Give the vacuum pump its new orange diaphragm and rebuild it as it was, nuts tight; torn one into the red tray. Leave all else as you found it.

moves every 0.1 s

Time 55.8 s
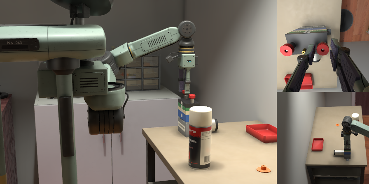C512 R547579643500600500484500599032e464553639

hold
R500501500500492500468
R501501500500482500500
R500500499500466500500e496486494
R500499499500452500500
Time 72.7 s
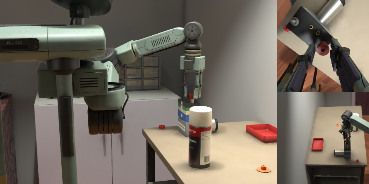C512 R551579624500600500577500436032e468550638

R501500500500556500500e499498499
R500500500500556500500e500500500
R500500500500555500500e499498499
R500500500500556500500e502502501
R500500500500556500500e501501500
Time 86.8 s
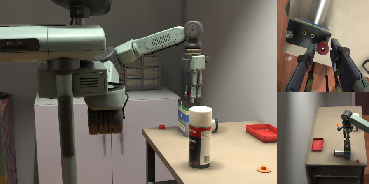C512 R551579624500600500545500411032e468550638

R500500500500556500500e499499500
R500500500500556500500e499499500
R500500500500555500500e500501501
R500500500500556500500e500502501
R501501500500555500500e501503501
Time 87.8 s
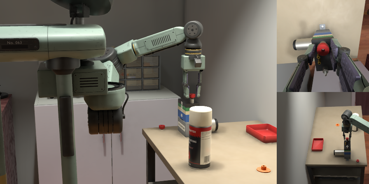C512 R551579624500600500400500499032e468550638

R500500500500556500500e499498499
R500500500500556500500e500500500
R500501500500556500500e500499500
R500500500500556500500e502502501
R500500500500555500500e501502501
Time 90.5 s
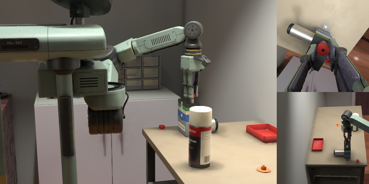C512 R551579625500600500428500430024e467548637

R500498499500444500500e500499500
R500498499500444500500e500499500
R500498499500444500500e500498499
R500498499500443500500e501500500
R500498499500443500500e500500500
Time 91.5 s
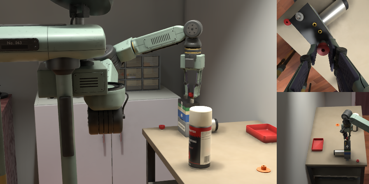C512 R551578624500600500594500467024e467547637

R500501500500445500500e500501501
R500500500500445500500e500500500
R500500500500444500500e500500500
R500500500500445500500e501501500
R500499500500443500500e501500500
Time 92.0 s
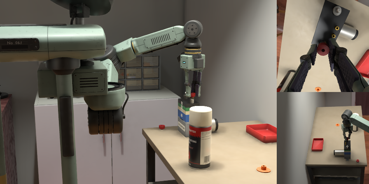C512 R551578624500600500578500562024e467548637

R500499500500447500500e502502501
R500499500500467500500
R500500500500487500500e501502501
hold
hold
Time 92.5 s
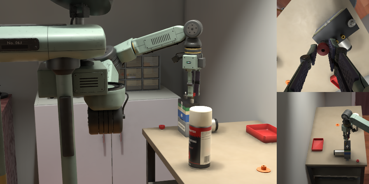C512 R551578624500600500548500588024e468548638

R500497500
R500493500
R500490500
R499490499500502500500
R498490496500512500500
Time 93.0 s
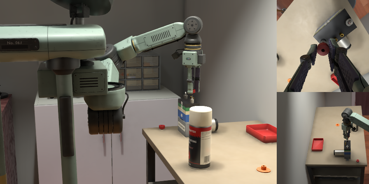C512 R551574624500600500551500586024e468547637

R496491492500524500500e502500500
R492495482500536500500e498500500
R487498473500546500500e496502501
R485500469500549501500e494500500
R484501468500551501500e496501500
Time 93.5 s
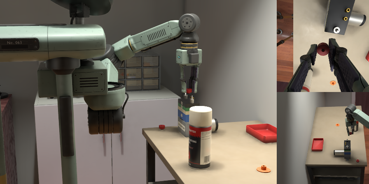C512 R545572612500600501596500529024e467547637

R485501468499551501500e496500500
R485500469499551500500e496499499
R485500469499551500500e500502501
R485502469500551501500e500501501
R488506474500550501500e504504502
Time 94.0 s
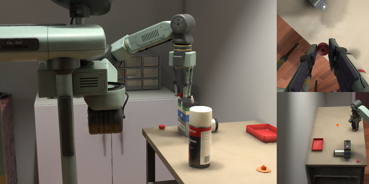C512 R538573597500600501586500448024e466547637

R490510479499551501500e503507503
R493513486499551501500e500506503
R495515491499552500500e496504502
R498518495499551500500e496507503
R499521498500550500500e495506502
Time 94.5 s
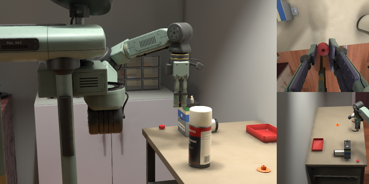C512 R535581590500600500501500400024e465550638

R500522500500551500500e497510504
R500522500500551500500e499512505
R500523500500552500500e497511504
R500523500500551500500e494504501
R500522500500551500500e495504501
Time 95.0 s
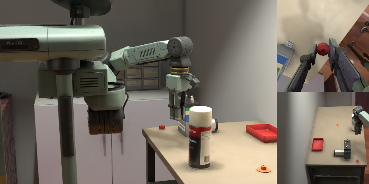C512 R535592590500600500426500433024e464554640

R500523500500548500500e499513505
R500529500500535500500e501522508
R500536500500521500500e496515505
R500538500500509500500e491504501
R499534500e492502500
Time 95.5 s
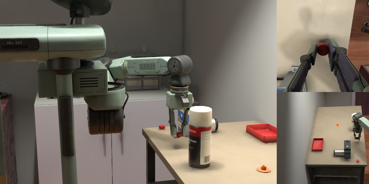C512 R535610590499600500402500481024e462560642

R499528500
R500522500
R500515500
R500509500
R500504500
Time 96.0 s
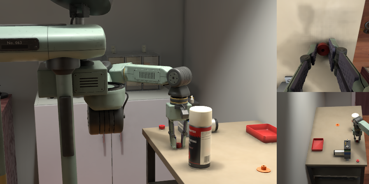C512 R535619590500600500402500481024e462564642

hold
hold
R500503500500500500515
hold
hold
R500500500
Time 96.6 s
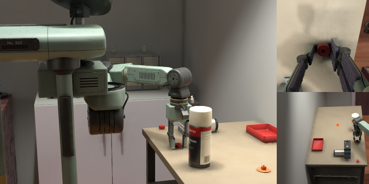C512 R535619590500600500402500481038e462564642

hold
hold
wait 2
R500494500
R500487500
R500475500
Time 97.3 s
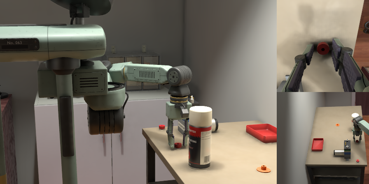C512 R535617590500600500402500481039e462563642

R500465500500500500489
R500455501
R500449500
R500446500
R501446500
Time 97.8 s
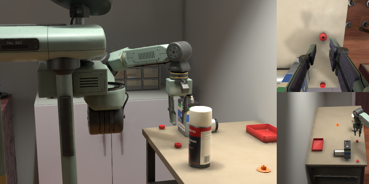C512 R535593590500600500402500481028e462553639

R503447505e503476490
R506452512500499500500e508485494
R513466527e512498500
R520482540e510504503
R524495548500499501500e505501501
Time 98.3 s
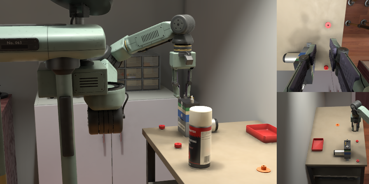C512 R540572600500600500402500480028e466548637

R524499548e506501501
R524500547e506498499
R521503543e506498499
R515512532e501498499
R510521521e498504502
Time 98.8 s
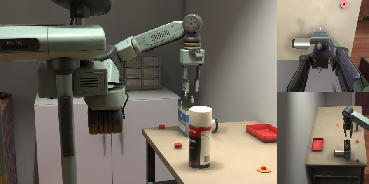C512 R550573621499600499402499479028e468547637

R505524510e496507503
R502522503
R500516500
R500509500
R500504500
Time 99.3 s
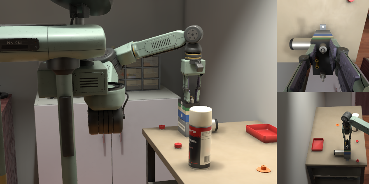C512 R551583624500600500402500479028e467551639

hold
hold
hold
R500500500500500500472
hold
hold
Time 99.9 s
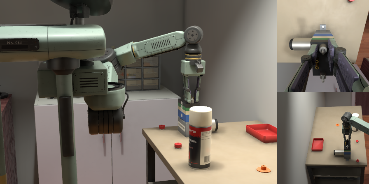C512 R551584624500600500402500479018e467551639

hold
hold
hold
hold
hold
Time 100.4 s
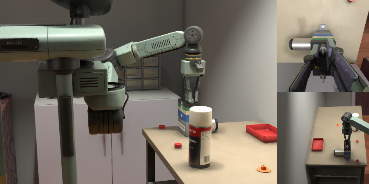C512 R551584624500600500402500479014e467551639

hold
hold
R500495500
R500489500
R500484500
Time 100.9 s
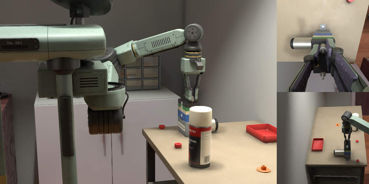C512 R551581624500600500402500479014e467550638

R500482500
R500482500
R499482498
R492487490e499500500
R483491480
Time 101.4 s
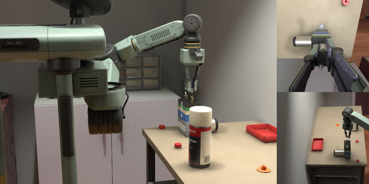C512 R549572622500600501402500479014e468547637

R475497470
R470501462
R469509460
R472517464
R480531476
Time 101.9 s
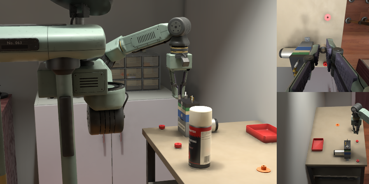C512 R535577603500600502402501479014e458547636

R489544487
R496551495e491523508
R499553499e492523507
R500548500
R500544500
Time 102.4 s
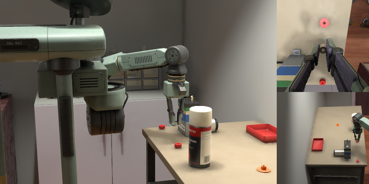C512 R533603601499600500402499479014e454559640

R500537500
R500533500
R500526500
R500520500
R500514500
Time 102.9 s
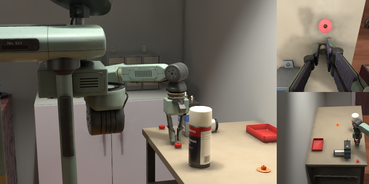C512 R533617601500600500402500479008e453566642

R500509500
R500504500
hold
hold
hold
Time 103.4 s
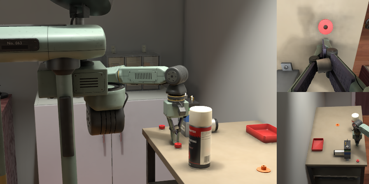C512 R533619601500600500402500479000e453568642

R502500500
R504500501
R507499501
R509499501
R513498501499500500500
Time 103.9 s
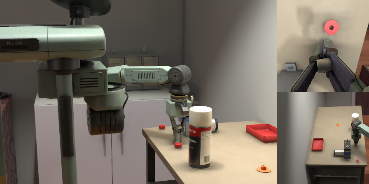C512 R537619602500600500402500479000e456567642

R516498502
R519498501
R520499500500500499500
R523499498499500499500
R525500497
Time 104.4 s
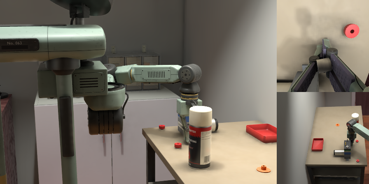C512 R547618602500600498402500479000e466566643

R527500495499500499500
R526500494499500499500
R526500494
R526500494499500499500
R526500494
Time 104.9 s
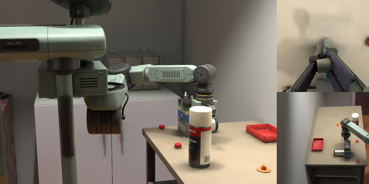C512 R561618599501600497402500479000e480566643

R525500494499500500500
R526500494499500500500
R527500494499500499500
R525501494
R525501494499500499500
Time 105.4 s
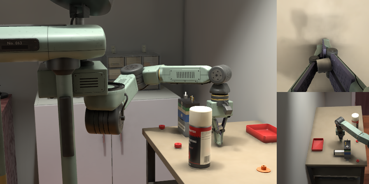C512 R575618596501600495402500479000e493566641

R525500494
R524500494499500499500
R521501495
R518501496
R516501496
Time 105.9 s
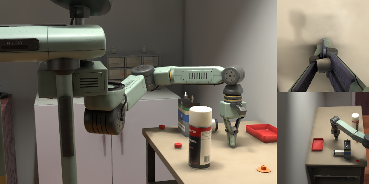C512 R586619593501600494402500479000e504566637

R514501496
R511501497
R509502497499500500500
R506501499
R504501499
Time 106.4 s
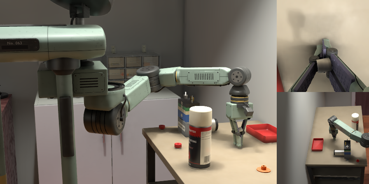C512 R591619592501600493402500479000e509567635

hold
hold
hold
R500500500500500500512
hold
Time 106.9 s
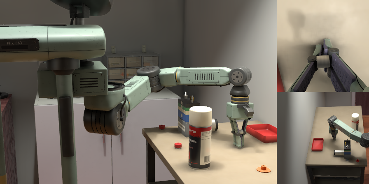C512 R592619592501600493402500479007e510567635

hold
hold
hold
hold
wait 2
R500500500500500500505
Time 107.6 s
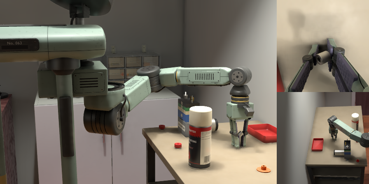C512 R592619592501600493402500479018e510567635

hold
hold
hold
hold
hold
hold
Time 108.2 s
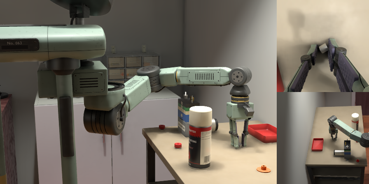C512 R592619592501600493402500479023e510567635

R500496500500500500508
R500490500
R500485500
R501484500500498500500
R501489500500489501500
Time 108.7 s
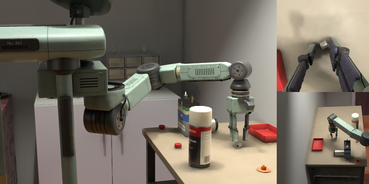C512 R592613592502600493403500476031e510564634

R500496500501478502500
R500499501501467502500
R501499501501460503500
R501499500501457503500
R501499500501457503500
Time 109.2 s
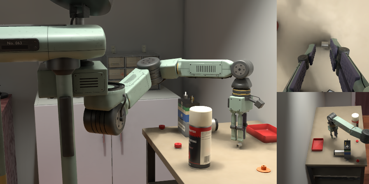C512 R592612592500600495437497422031e510559632

R500499500501457503500
R500499501501456504500
R500499500501457504500e503492495
R501499500501458503500e504502499
R501499500501460503500
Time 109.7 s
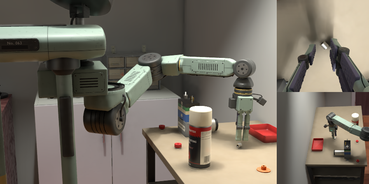C512 R592612592497600496511496401031e511554630

R501499500501464503500
R500499500501469503500e502496497
R500499500501473502500e503507501
R500500500501478501500
R500500500501483501500
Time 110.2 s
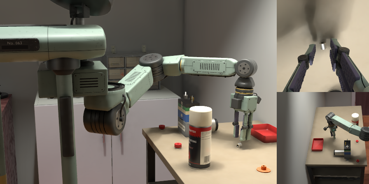C512 R592612592495600496557499418031e512555630

R500499500500488501500
R500499501500493501500
R500500501500496500500
hold
R500500500500500500500
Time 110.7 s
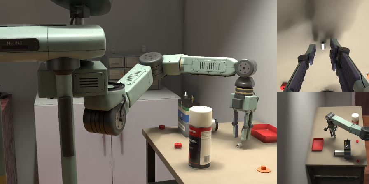C512 R592611592495600495565500424031e512554630

hold
R500501500
R500505500
R500510499
R500514499500499500500
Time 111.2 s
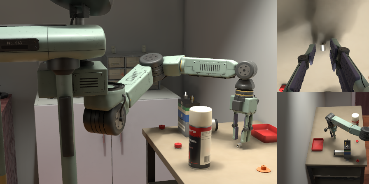C512 R592614592495600495565500424031e512554630

R500515500
R500513500500499500500e501509503
R500509500
hold
hold
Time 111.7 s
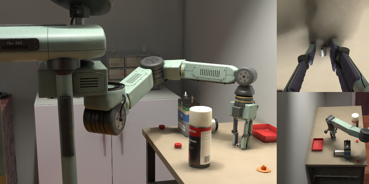C512 R592619592495600495566500425031e513558631

R500500500500500500481
hold
R500500500
hold
hold
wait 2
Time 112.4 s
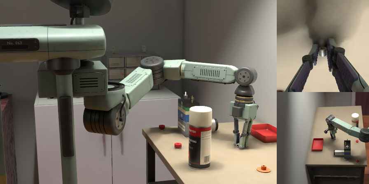C512 R592619592495600495566500425015e513558631

hold
hold
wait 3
R500495500
R500490500501500499500
R499489501502502495500
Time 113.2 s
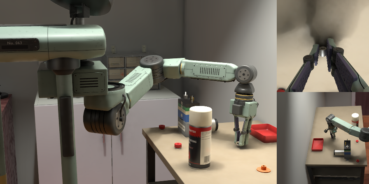C512 R593616592496600496566500425015e512556630

R499493502504505490500
R499497502507508485500
R500499501509509482500e476503512
R500499502509510480500e474512515
R500499502508510480500
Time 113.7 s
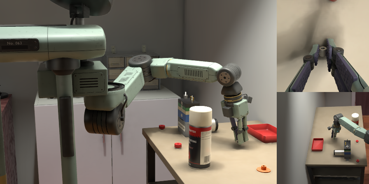C512 R592615593526596508552493415015e501556635

R500499502509509480500
R500500502509509480500e473507510
R500500502509510480500
R500499502509510480500
R499499501509509481500
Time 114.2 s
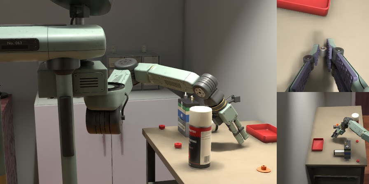C512 R592615594560578516534493406015e487560641

R499499501509510481500
R500500501508509482500
R500500501507508483500
R500499501506507486500
R500500501505506489500
